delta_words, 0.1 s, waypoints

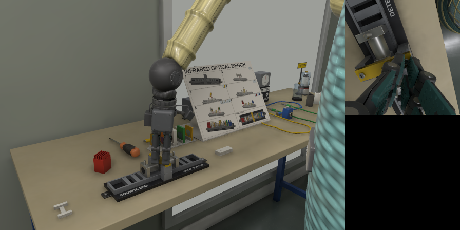R -32 354 691, -7 100 0, -3 0 -100, 8. Camera 433, 0 32 95, 100 0 0

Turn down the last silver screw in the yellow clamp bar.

R right 1 away 6 cw 21 close 2
